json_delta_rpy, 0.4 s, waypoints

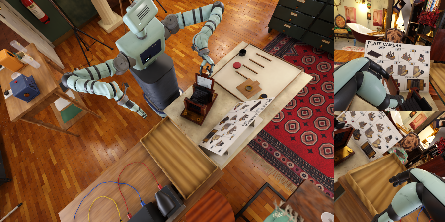R 459 -341 291, 0 0 -100, 98 17 0, 81, tips 13 -10 103, 18 89 104, 3 90 105. L 556 95 285, 27 -74 -61, -94 -33 -1, 22, tips 13 -15 104, 13 -62 105, 5 -38 53. Base. Camera 929 -329 1037, -43 13 -89, 64 74 -20

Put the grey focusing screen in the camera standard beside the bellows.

{"right": {"position": {"x": 0.1, "y": -0.1, "z": -0.1}, "thumb": {"thumb_x": 0.0, "thumb_y": 0.1, "thumb_z": 0.0}}, "left": {"position": {"x": 0.0, "y": -4.7, "z": -53.9}, "grip": 0.08, "thumb": {"thumb_x": 0.9, "thumb_y": -16.2, "thumb_z": -4.0}, "index": {"index_x": 1.3, "index_y": 16.8, "index_z": -3.9}, "middle": {"middle_x": 0.0, "middle_y": 0.0, "middle_z": -0.1}}}
